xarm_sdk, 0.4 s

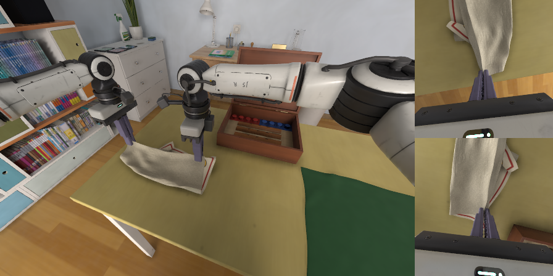R 496 28 44, -2 0 -100, 97 -23 -2, 4. L 572 281 44, 0 0 -100, -93 38 0, 3. Base. Head 0 42. Camera 154 0 432, 74 0 -67, 0 -100 0
right.set_servo_cartesian([496.2, 27.8, 43.9, -179.1, 0.1, 76.9])
right.set_gripper_position(30)
left.set_servo_cartesian([571.8, 281.4, 43.7, -179.9, 0.2, -112.2])
left.set_gripper_position(17)
base.move(0.0, 0.0, 0.0)
head.move(0.0, 41.9)

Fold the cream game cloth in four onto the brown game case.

right.set_servo_cartesian([496.3, 27.9, 40.0, -179.0, 0.1, 76.9])
right.set_gripper_position(0)
left.set_servo_cartesian([569.0, 284.4, 39.9, -179.9, 0.2, -112.1])
left.set_gripper_position(0)
base.move(0.0, -0.1, 0.0)
